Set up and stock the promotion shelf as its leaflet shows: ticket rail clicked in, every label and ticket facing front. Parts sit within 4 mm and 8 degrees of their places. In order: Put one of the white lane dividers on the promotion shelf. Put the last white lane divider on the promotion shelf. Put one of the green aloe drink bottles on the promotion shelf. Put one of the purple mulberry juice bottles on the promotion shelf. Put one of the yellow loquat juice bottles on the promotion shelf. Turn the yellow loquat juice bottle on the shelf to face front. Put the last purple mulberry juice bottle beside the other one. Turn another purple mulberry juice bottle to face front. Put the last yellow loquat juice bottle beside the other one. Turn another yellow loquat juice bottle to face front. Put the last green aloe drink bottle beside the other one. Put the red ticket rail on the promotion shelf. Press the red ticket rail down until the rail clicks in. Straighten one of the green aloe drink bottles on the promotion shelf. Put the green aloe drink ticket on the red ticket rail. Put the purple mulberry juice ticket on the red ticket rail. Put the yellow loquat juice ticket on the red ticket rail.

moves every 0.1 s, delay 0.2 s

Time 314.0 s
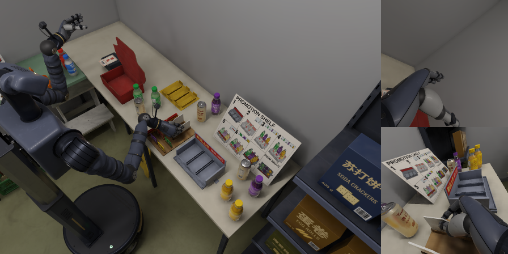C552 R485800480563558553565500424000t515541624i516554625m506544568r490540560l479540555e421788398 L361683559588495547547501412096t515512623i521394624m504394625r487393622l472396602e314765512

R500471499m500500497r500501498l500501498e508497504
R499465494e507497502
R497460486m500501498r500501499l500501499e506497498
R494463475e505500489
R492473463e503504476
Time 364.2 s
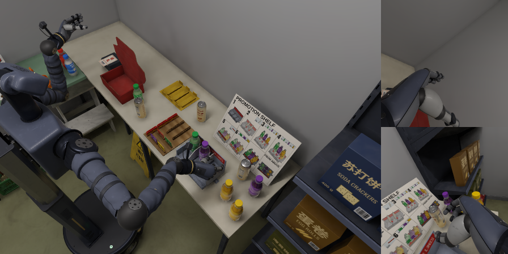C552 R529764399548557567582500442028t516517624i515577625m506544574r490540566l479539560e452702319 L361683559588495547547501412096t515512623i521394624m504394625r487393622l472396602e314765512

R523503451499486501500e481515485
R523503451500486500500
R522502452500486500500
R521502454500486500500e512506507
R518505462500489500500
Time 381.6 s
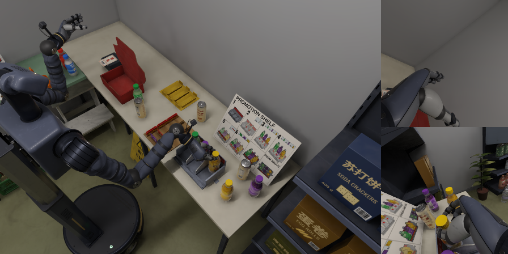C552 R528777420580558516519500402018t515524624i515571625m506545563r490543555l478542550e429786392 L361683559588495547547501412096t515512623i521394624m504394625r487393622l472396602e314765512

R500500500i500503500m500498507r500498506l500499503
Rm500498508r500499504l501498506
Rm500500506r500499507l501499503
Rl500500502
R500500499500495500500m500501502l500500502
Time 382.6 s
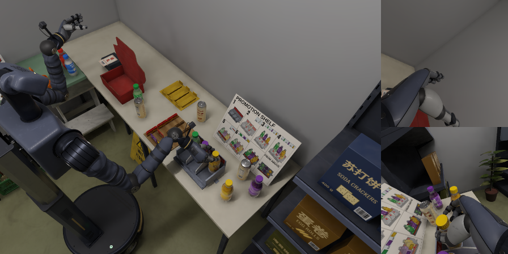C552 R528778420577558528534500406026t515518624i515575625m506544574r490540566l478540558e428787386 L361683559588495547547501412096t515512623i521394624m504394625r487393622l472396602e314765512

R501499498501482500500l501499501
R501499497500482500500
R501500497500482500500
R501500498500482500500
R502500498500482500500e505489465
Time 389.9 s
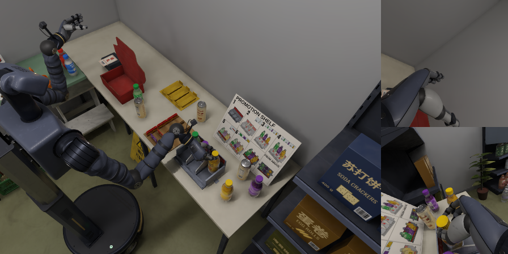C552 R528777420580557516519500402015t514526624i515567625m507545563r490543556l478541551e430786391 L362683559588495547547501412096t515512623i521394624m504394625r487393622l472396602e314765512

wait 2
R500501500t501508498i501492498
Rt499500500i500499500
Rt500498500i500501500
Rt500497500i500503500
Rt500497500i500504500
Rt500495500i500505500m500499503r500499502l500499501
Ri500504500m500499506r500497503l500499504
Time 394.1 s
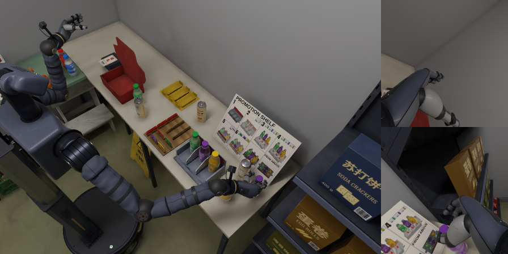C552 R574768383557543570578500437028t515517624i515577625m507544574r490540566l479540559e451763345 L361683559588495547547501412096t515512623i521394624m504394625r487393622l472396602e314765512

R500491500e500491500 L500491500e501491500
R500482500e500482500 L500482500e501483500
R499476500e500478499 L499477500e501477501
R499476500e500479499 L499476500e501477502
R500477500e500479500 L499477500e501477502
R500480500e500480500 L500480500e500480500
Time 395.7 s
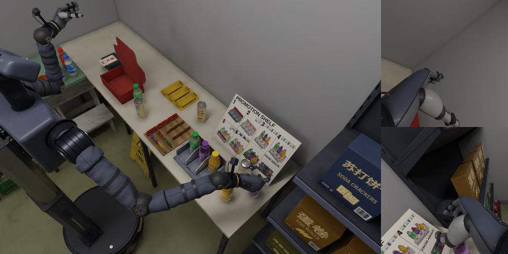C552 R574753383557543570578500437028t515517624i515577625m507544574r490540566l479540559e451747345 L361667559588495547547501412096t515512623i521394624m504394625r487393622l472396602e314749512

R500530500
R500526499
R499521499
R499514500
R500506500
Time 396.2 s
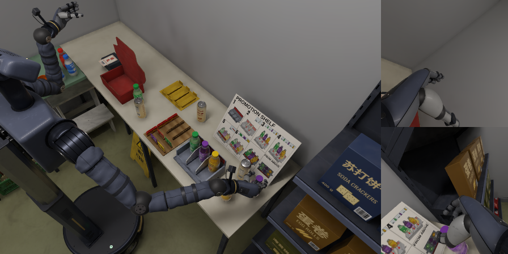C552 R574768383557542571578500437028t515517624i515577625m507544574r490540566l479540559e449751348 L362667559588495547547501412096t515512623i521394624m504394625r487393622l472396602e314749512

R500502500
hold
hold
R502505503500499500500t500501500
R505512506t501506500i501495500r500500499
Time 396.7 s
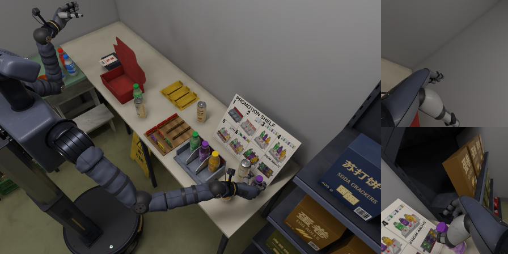C552 R574772383557542570578500437028t515517624i515577625m507544574r490540566l479540559e449751349 L361667559588495547547501412096t515512623i521394624m504394625r487393622l472396602e314749512

R507515507499500501500t500501500i501500500r500500501
R506516507i500500501r500500501
R505514506i500502500
R503510504
R502504502r500500499
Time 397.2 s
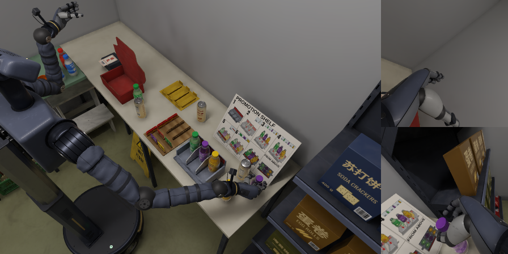C552 R577779387556543571578500438026t515519624i515576626m507544574r490540567l479540559e452750353 L362667559588495547547501412096t515512623i521394624m504394625r487393622l472396602e314749512

hold
hold
Rt501504500i500496500
hold
Rt500504500i500496500
Rt500504500i500496500
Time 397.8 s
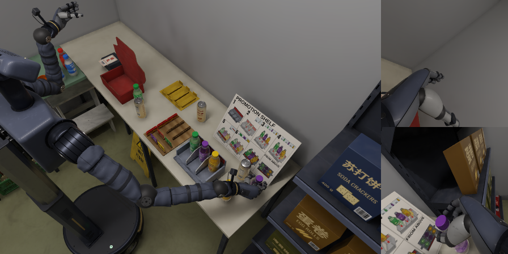C552 R578781387557543571578500437026t515518624i515575625m507544574r490540566l479540559e453750355 L361667559588495547547501412096t515512623i521394624m504394625r487393622l472396602e314749512

Ri500496500
Rt500503500i500496500
Rt500503500i500496500
Rt500501500i500498500
Rt501508498i501492498m500500499r500500498l500500499
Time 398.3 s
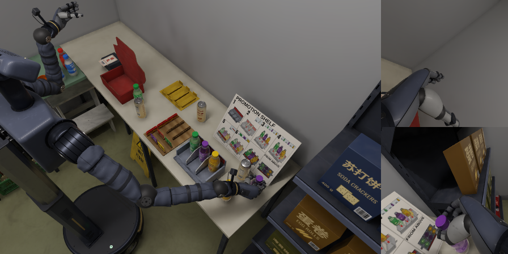C552 R578781387557543571578500437017t515524624i515569626m507544574r490540566l479540559e453750355 L361667559588495547547501412096t515512623i521394624m504394625r487393622l472396602e314749512

Rt501514497i502486496m500500497r500500497l500500497
Rt501516496i502484495r500500497l501500497
Rt501516496i502484495m500500497r500500497
Ri502484496m500500497r500500497l501501498
Rm500500497l500500498
Rt501516496m500500497r500500497l500500498
Rm500500497l500500498
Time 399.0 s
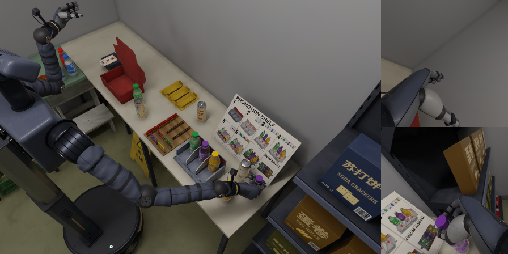C552 R578781387557543571578500437015t515525624i516567625m507544570r490540562l479540556e453750355 L361667559588495547547501412096t515512623i521394624m504394625r487393622l472396602e314749512

R500498501m500500497r500501497l500501498
R500495501501500499500
R500489500m500500497l500501498
R499481500500501499500t503517496m500501498r500501499
R498472500500502500500
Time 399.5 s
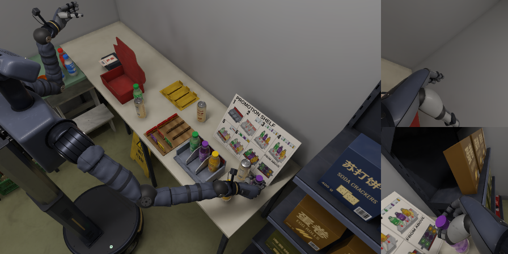C552 R578780388557542571578500437015t514525624i516567625m507544565r490541558l479541553e453750355 L362667559588495547547501412096t515512623i521394624m504394625r487393622l472396602e314749512

R497465500500503500500
R496458500500504500500t503516496r499501499e496504501
R494454500500505500500e497503502
R491451500500507500500e498504506
R487450500500508499500e498505508
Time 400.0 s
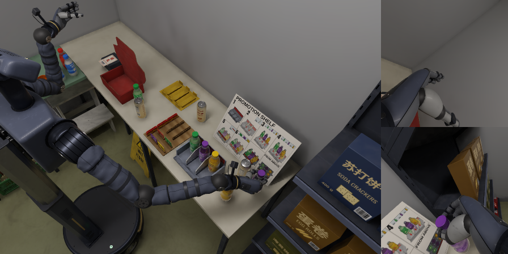C552 R577765387560542568575500434015t515526624i516567625m507545563r490542557l478541551e451753356 L362667559588495547547501412096t515512623i521394624m504394625r487393622l472396602e314749512

R481454499500509499500e496507509
R476458499500510500500e495508509
R469464501500510500500e492510509
R463470502500510500500e489511509
R458476505500509500500e487513510
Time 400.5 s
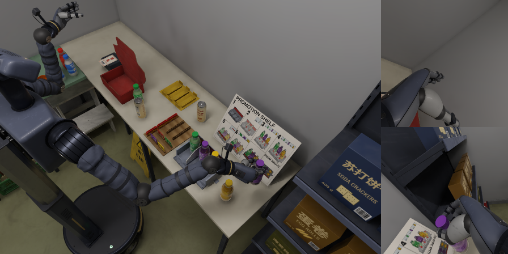C552 R569740386570542558563500423015t515526624i516567625m507545563r490542556l478541551e449756360 L362667559588495547547501412096t515512623i521394624m504394625r487393622l472396602e314749512

R455480509500509500500e486514512
R453484513500510500500e487513515
R453485517500510500500e488511517
R454486521500509500500e491509520
R455486525500509500500e495507523
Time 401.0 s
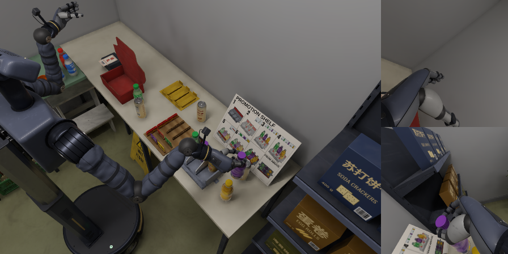C552 R546727388580542543547500412015t515526624i516567625m507545563r490542556l478541551e442763366 L362667559588495547547501412096t515512623i521394624m504394625r487393622l472396602e314749512

R457486528500509500500e499503527
R460487531499509500500e502500530
R463489534499509500500t504516496r500501499e499501541
R466493536500510500500e488503556
R470501537500510501500e479503555
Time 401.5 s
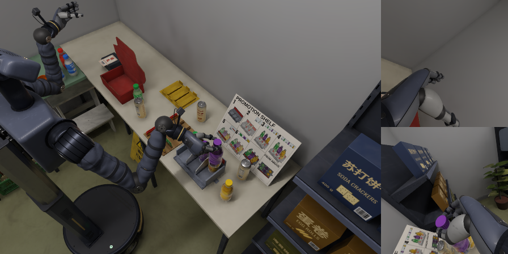C552 R522720400587541527530500405015t514526624i516567625m507545563r490542556l478541551e439766379 L362667559588495547547501412096t515512623i521394624m504394625r487393622l472396602e314749512

R475509537499509501500e479502539
R480518532499509500500e480504523
R485527526500509500500e480506513
R490537520500509500500e479508506
R493544516500509500500e479508501
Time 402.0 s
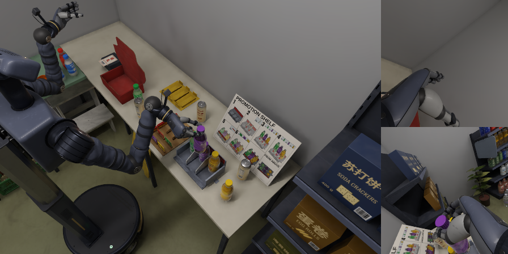C552 R507722417590542510511500401015t516525624i516567625m507545563r490543556l478541551e430768401 L361667560588495547547501412096t515512623i521394624m504394625r487393622l472396602e314749512

R495549511500509500500e480508498
R496550507500508500500e482507497
R498548505500507500500e485505497
R499546503500506500500e488503498
R499541502500505501500e490503499
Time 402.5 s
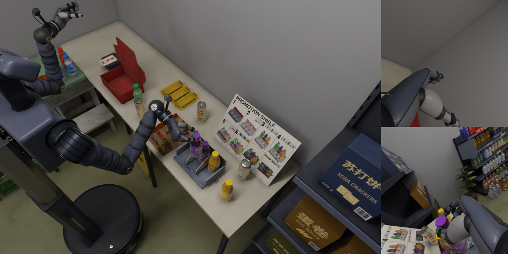C552 R503747424591541494494500400015t516525624i516567625m507545563r490543556l478541551e419772402 L361667559588495547547501412096t515512623i521394624m504394625r487393622l472396602e314749512

R498534501500503501500
R499526501500502500500
R499519500
R499511500
R499506500
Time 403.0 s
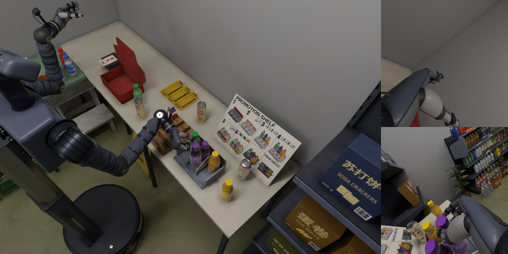C552 R503768425590541486485500401015t516525624i516567625m507545563r490543556l478541551e414773401 L362667559588495547547501412096t515512623i521394624m504394625r487393622l472396602e314749512

hold
hold
hold
hold
hold
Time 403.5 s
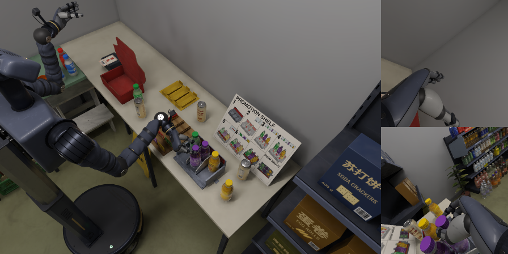C552 R503772425590542486485500401015t516525624i516567625m507545563r490543556l478541551e413774401 L362667559588495547547501412096t515512623i521394624m504394625r487393622l472396602e314749512

R499498499
Rt501516496
hold
hold
hold
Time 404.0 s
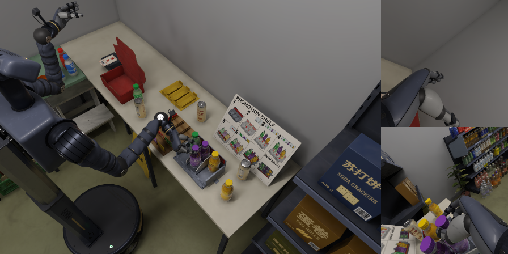C552 R503772425590542486485500401015t516525624i516567625m507545563r490543556l478541551e413774400 L362667559588495547547501412096t515512623i521394624m504394625r487393622l472396602e314749512

hold
R499507500
R500514501
R500515501
R499511500
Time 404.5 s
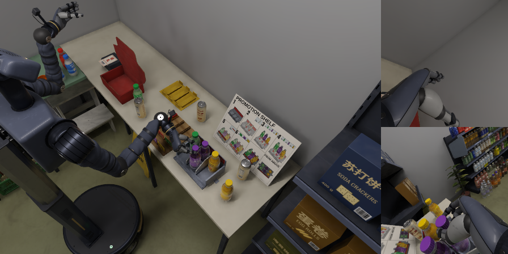C552 R503773425590542486485500401015t515525624i516567625m507545563r490543556l478541551e412774400 L361667559588495547547501412096t515512623i521394624m504394625r487393622l472396602e314749512

R499506500
hold
hold
R500501500
Rt502512497i501488497
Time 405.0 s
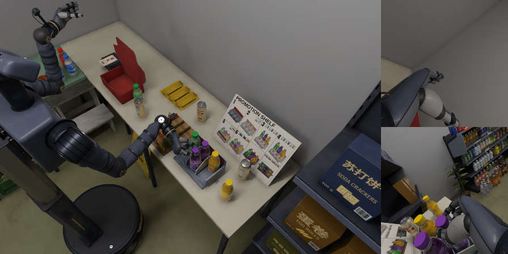C552 R503778425590541486485500401015t515525624i516567625m507545563r490543556l478541551e412774400 L361667559588495547547501412096t515512623i521394624m504394625r487393622l472396602e314749512

R500501500t500504499i500496499
Rt500499500i500501500
Rt499498500i500502500
Rt499497500i500503500
Rt499496500i500503500
Rt500495500i500505500m500499505r500498504l500500503
R500500500i500505500m500500506r500499504l500499503
Ri499503500m500500506r500498507l501498506
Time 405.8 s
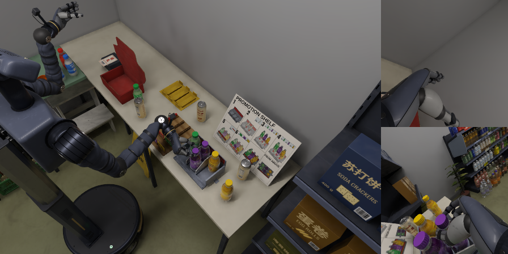C552 R503778425590542486485500401022t515521624i516572626m507545563r490543556l478541551e412774400 L361667559588495547547501412096t515512623i521394624m504394625r487393622l472396602e314749512

Rt500499500m499500506
Ri500499500m499499505r500500504l500500503
R500499499500496500500i500499500r500500502l500500502
R500499498500490500500m500500502r500500502l500500502
R500500497500486500500
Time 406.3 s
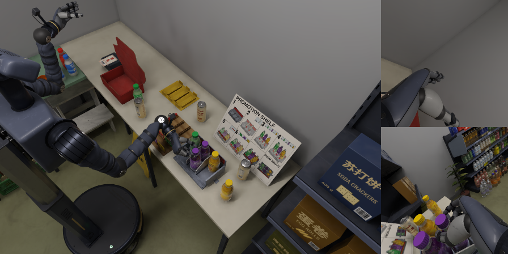C552 R503778426590542487486500401026t515519624i515576626m506543573r490541564l478540558e412774400 L361667559588495547547501412096t515512623i521394624m504394625r487393622l472396602e314749512

R500500496500484500500r500500502e494506469
R500499496500483500500e500504462
R501500497500483500500e500502461
R501500497500483500500
R500500497500482500500
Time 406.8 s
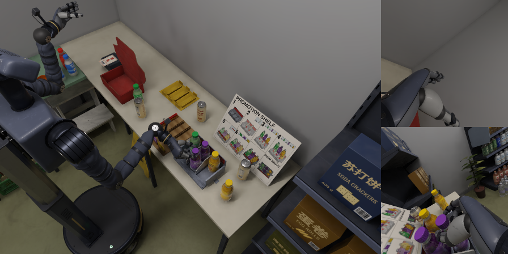C552 R503778425590542512514500401026t515518624i515576626m506543574r490541566l478539559e409777385 L361667559588495547547501412096t515512623i521394624m504394625r487393622l472396602e314749512

R500499497500482500500
R501499496500482500500
R502500496500483500500e504493461
R502500497500483500500e506490461
R502500498500482500500
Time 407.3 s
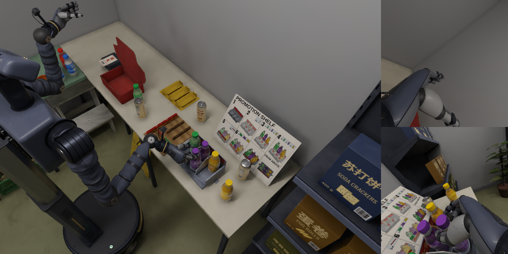C552 R503778425581542542546500411026t515518624i515576626m506543574r490541566l478539559e408776366 L361667559588495547547501412096t515512623i521394624m504394625r487393622l472396602e314749512

R501499497500482500500
R501499497500483500500
R502499497500483500500e513480463
R502500498500482500500
R502500498500482500500
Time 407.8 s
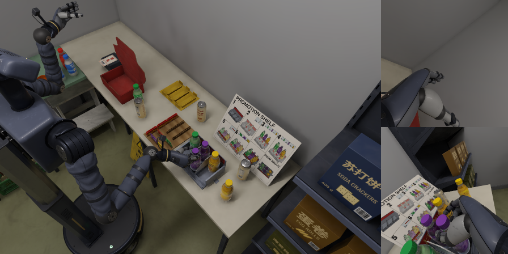C552 R503778424563542565572500431026t515518624i515576626m506543574r490541566l478539559e412769345 L361667559588495547547501412096t515512623i521394624m504394625r487393622l472396602e314749512

R502500497500483500500
R502499497500484500500
R502499498500485500500e517474478
R502499499500488500500
R501500499500494500500
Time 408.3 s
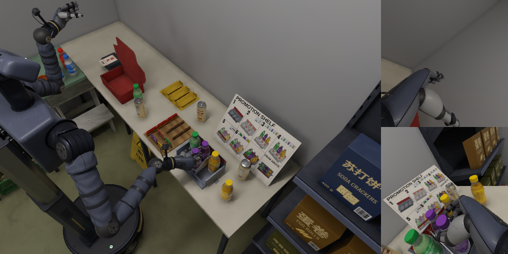C552 R503777424539542582591500458026t515518624i515576626m506543574r490541566l478539559e419756328 L361667559588495547547501412096t515512623i521394624m504394625r487393622l472396602e314749512

hold
hold
R499500500500500500500t500504500i500495500
R500500500
Rt500504500i500494500
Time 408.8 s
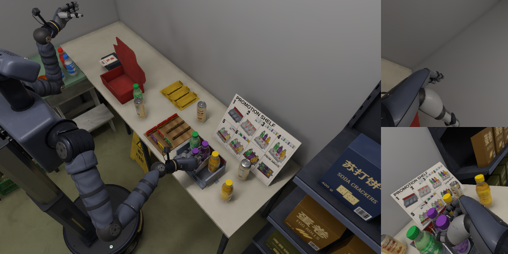C552 R503777424532542585594500465026t515519624i515575626m506543574r490541566l478539559e423750324 L361667559588495547547501412096t515512623i521394624m504394625r487393622l472396602e314749512

Rt500504500i500494500
Ri500494500
Rt500504500i500499500
Rt499500500i500497499
Rt500506499i501491498m500500499r500500499l501500499
Rt501512497i502484496m500500497r500500497l501500497
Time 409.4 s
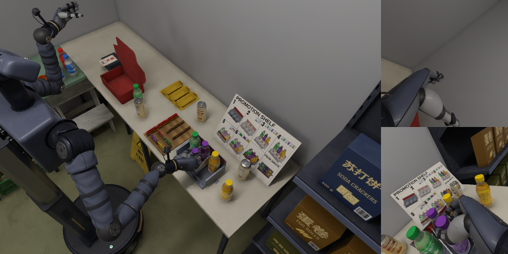C552 R504777424532542585594500465017t515524624i515569626m506543574r490541566l478539559e423750324 L361667559588495547547501412096t515512623i521394624m504394625r487393622l472396602e314749512

Rt501517496i502482495
Rm500500497r500500497
Rt501517496i502483495m500500497r500500497l500500498
Rt502517495m500500497l500500498
Rm500500497r500500497l501501498
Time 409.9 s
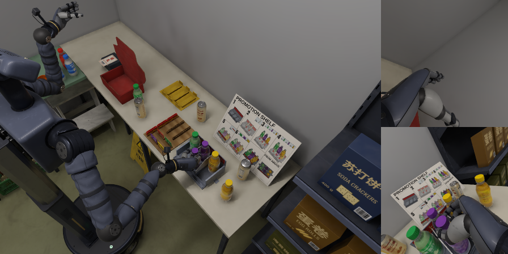C552 R504777424532542585594500465015t515525624i515566625m506544571r490540563l479539557e423750324 L361667559588495547547501412096t515512623i521394624m504394625r487393622l472396602e314749512

Rm500500497r500500497l501501498
hold
Rm500500497r500501497l500500498
hold
hold
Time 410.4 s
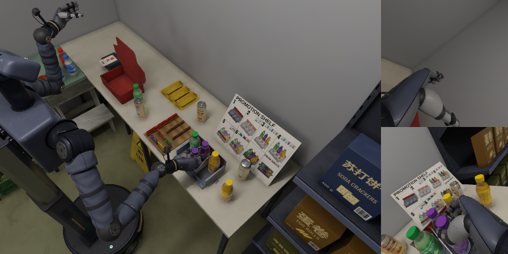C552 R504777424532542585594500465015t515525624i515566625m506544567r490540559l479540553e423750324 L361667559588495547547501412096t515512623i521394624m504394625r487393622l472396602e314749512

R500501500m500501498r500501499l500501499
hold
L500500500
Rr499501499l500501499
hold
R500499501
hold
R499498500500502500500
R499497500500505500500
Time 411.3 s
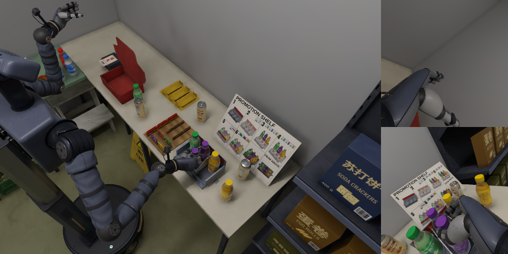C552 R504777424532542585594500465015t515525624i515566625m506545563r490542556l478542551e423750324 L361667559588495547547501412096t515512623i521394624m504394625r487393622l472396602e314749512

R498497501500507500500
R498496502500510500500e494513512
R498496502500513500500
R498497502500515500500
R498498502500517500500
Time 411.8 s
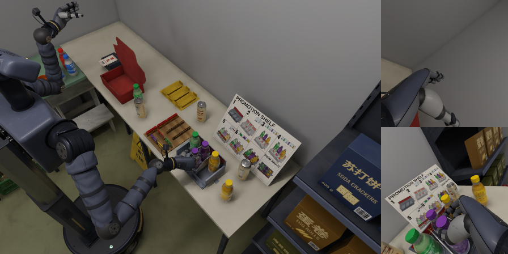C552 R503777424541542581589500455015t515525624i515566625m506545563r490542556l478542551e421755328 L362667559588495547547501412096t515512623i521394624m504394625r487393622l472396602e314749512

R497499502500518499500
R497499502500518499500e488522534
R498499503500518500500
R498499503501518500500
R498499502500518500500
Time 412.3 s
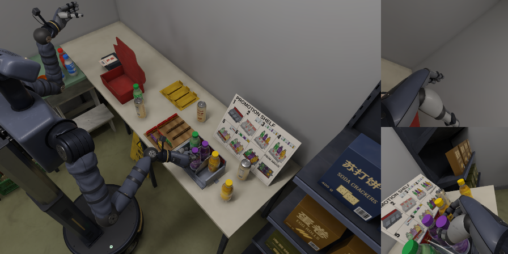C552 R503776424564542564571500429015t514525624i515566625m506545563r490542556l478542551e413768344 L362667559588495547547501412096t515512623i521394624m504394625r487393622l472396602e314749512

R498498503500518500500
R498498503500518500500e499509537
R498499503500518500500e505506533
R499499503500518500500e511503530
R499499503500518500500e512501530
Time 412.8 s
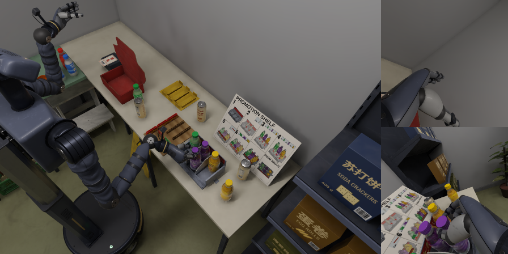C552 R503776425582542539543500410015t514525624i515566625m506545563r490542556l478542551e409776365 L361667559588495547547501412096t515512623i521394624m504394625r487393622l472396602e314749512

R499499503500518500500
R499499503500518500500
R499499503500517500500
R499499502500515500500
R500499502500513500500e501496527
